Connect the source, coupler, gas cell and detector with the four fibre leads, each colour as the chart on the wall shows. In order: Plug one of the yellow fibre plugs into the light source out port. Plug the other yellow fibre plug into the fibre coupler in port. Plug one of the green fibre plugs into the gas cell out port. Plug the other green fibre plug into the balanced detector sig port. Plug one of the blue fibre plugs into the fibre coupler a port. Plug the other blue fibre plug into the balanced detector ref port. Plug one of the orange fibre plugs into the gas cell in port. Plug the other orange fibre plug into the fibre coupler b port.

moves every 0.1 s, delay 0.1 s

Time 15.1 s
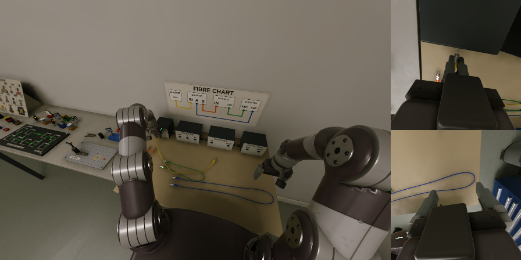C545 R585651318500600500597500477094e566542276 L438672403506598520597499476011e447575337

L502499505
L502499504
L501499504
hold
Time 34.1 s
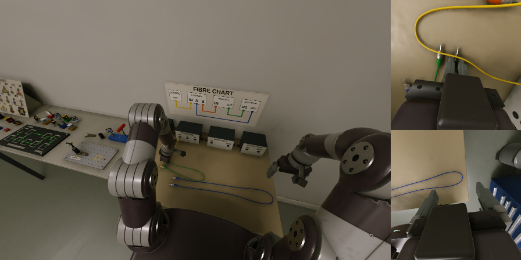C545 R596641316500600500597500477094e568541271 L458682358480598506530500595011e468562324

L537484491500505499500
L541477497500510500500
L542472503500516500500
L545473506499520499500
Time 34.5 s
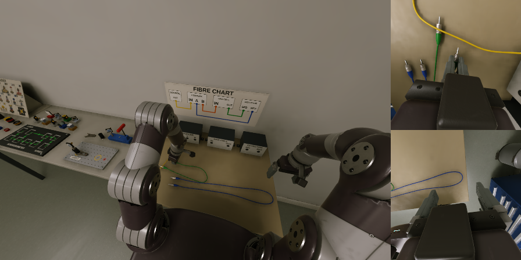C545 R596641316500600500597500477094e568541271 L473674357480598509541500591011e476556317

L548478506499523499500
L551486505500526499500
L552493504500527499500
L553496504500527499500
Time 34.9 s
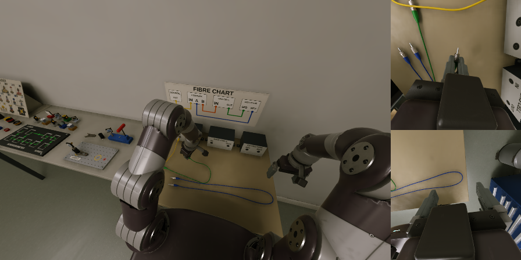C545 R596641316500600500597500477094e568541271 L493667360484598514569500572011e485555313

L554496505500527499500
L555497505500527499500
L555497504500528499500
L554497503501528499500
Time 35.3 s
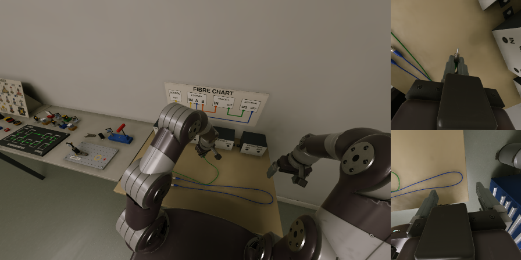C545 R596641316500600500597500477094e567541271 L516666362491598519591501541011e494558313

L554497503501528499500
L553497504500527499500
L551499506500526499500
L542506510501522499500
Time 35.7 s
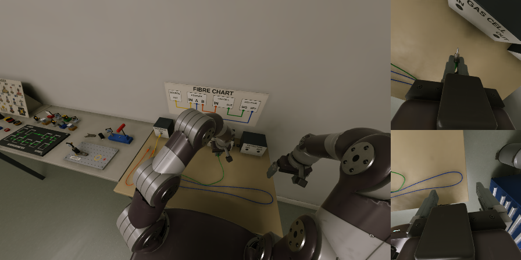C545 R596641316500600500597500477094e567541271 L538665364499598521600500502011e503564314

L532512515501518499500
L518515516500512499500
L509514516500508499500
L503511512
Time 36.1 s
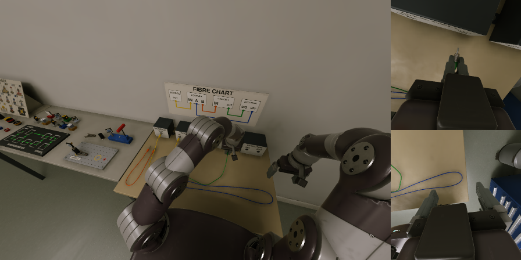C545 R596641316500600500597500477094e567541271 L550670370504598520598500480011e508573319

L501506507501502499500
L500502503
hold
hold
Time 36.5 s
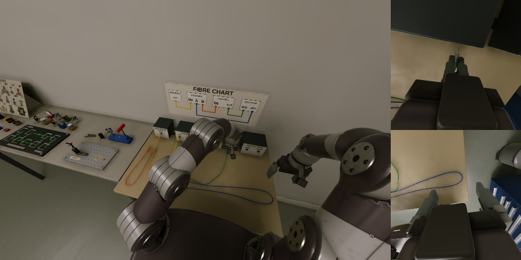C545 R596641316500600500597500477094e567541271 L551673373505598521597500477011e509575320

hold
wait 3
L499499501
L499499503499500501500
L500499505
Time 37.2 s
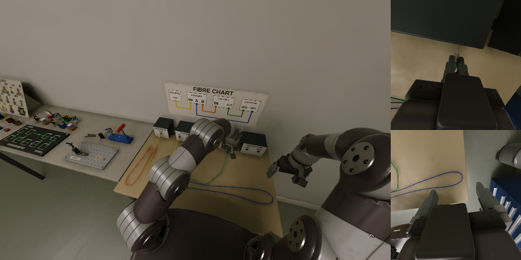C545 R596641316500600500597500477094e567541271 L551673374505598520597500477011e509576321

L500499505
L500499505
L500499505
L500499505
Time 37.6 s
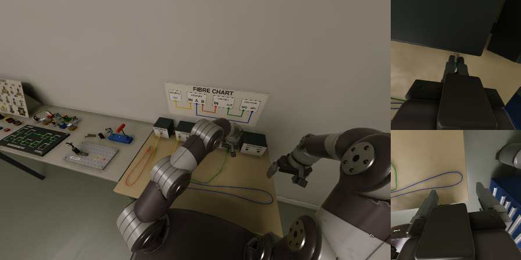C545 R596641316500600500597500477094e567541271 L552673376504598520597500477011e509578322

L500499505
hold
hold
hold
L501500508501500499500
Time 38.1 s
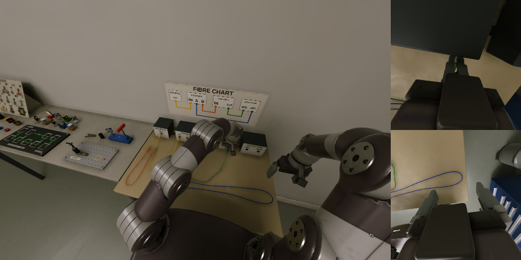C545 R596641316500600500597500477094e567541271 L552673377504598519597500477011e510579323

L503500514
L503500516
L503500516502500499500
L502500514
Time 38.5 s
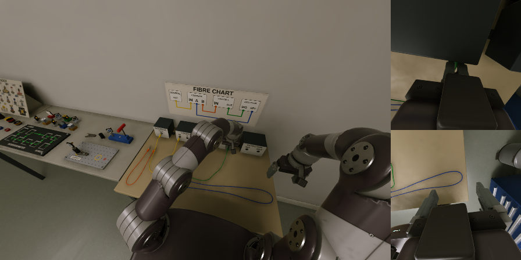C545 R596641317500600500597500477094e568541272 L553673381504598518597500477011e510583326

hold
L503500514
hold
hold
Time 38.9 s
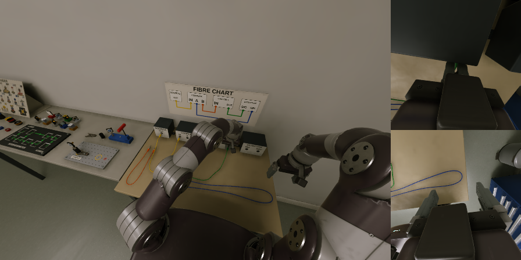C545 R596641317500600500597500477094e568541273 L553673381504598518597500476011e510583327

L501500507503500499500
L499500500502500499500
L499500499
L499499499
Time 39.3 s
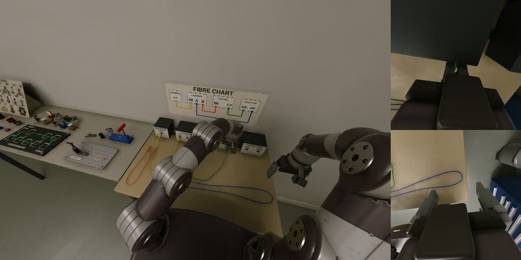C545 R596641316500600500597500477094e567541271 L552673379505598518597500476011e510581324

hold
hold
R499499499500500500460 L499499500501500500519
R499499499500500500460
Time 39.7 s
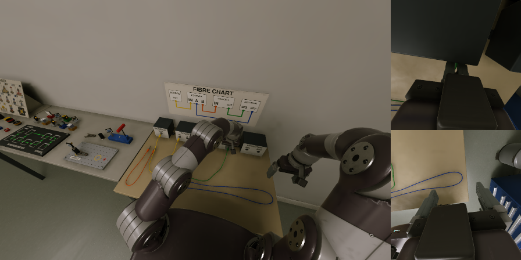C545 R596641316500600500597500477093e567541271 L553673379505598519597500476011e510581324

R498499499500500500460
R498499499501500500476
hold
R499499499500500500500
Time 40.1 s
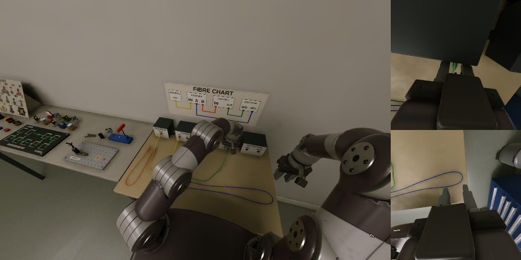C545 R596641316500600501597500477030e567540270 L553673379505598519597500476030e510581323

R493500501500498500500 L498494497
R483502503501495500500 L497484495
R470504506501491499500 L489475493
R459506508502488499500 L476471493
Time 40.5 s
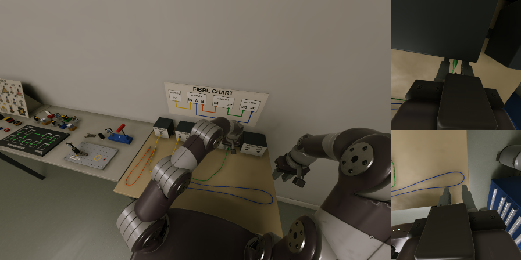C545 R591642317500600501598500482030e565540270 L552669378505598520597500476030e507575321

R451507511502485500500 L463475495
R446509512502483501500 L452483498
R446509513503483501500 L447490501
R446509513503484501500 L446492502
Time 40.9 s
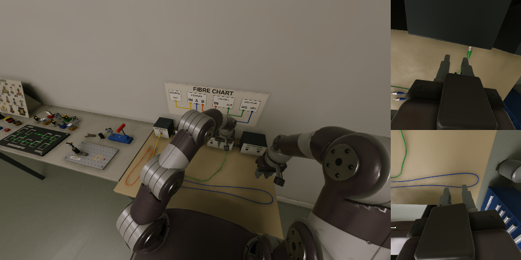C545 R571646322500600503600500504030e559541273 L536660377505598520597500476030e497563319

R445509512503484501500 L446493501
R445510512503483501500 L446493501
R445510512503483502500 L445492501
R445509512502483502500 L445492501
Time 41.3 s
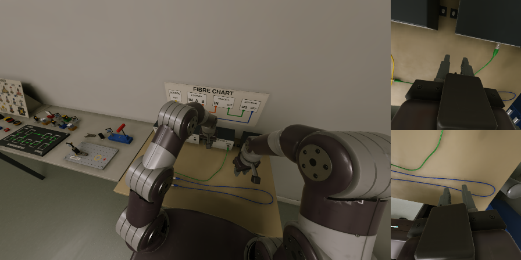C545 R549651327499600507596499528030e551543278 L514657377506598519597499476030e484556317

R445509512502483502500 L446493501
R445510512503483502500 L446493501
R446510512503483503500 L446492501
R446510512502483503500 L446492501
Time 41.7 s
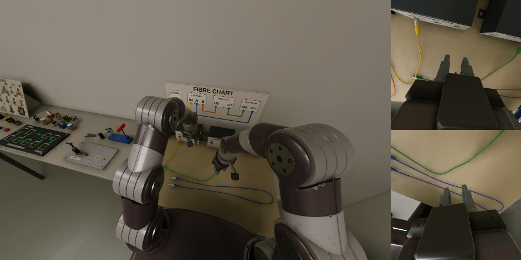C545 R526655333496599509586499551030e541547284 L492654378506598519597499476030e473552315

R445510512502483503500 L446493501
R445510512502483503500 L446493501500500502500
R446509512502483503500 L446493501
R446509512502483503500 L446492501
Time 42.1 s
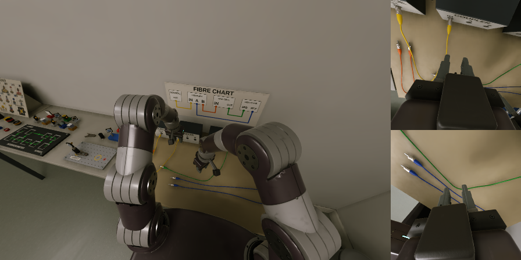C545 R503659338491599509571500570030e530554291 L470651378505598519597499476030e463550314

R446509512502483503500 L446492500
R446509512502484503500 L447492500
R447509511502484503500 L446492501
R449509510502484503500 L446492501
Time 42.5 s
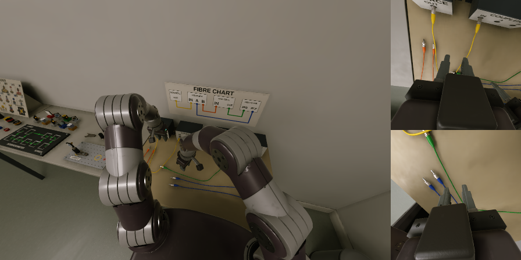C545 R481663343486599509552500585030e519564296 L447648379506598519597499476030e453550313

R455508509502485503500 L446492501
R463506508501488503500 L447492501
R472504506501491503500 L450492500
R479503504501493502500 L455493500
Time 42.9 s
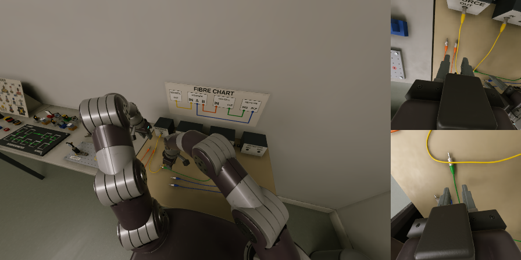C545 R463667347482598506535500594030e511574299 L425645380506598519597499476030e444552314

R487501503 L463494500
R495500501 L471495500
R500500500500500501500 L482496500
R501499499 L492498499
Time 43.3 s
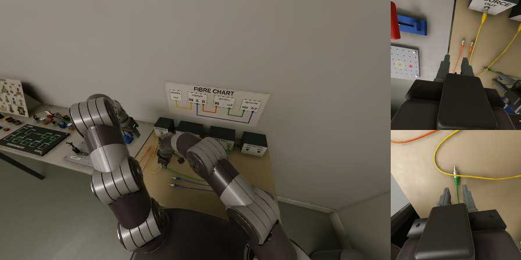C545 R458668348481598506530500595030e509576300 L411644380506598519597499476030e438554315

L498498499500500501500
hold
L501499499
hold
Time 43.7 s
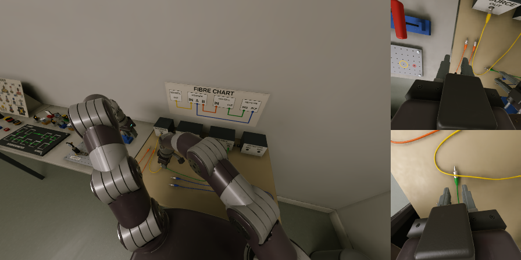C545 R458668348480598506530500595030e509576300 L409643380505598519597500476030e437555315

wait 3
R503499498 L502498498
L503498498
hold
hold
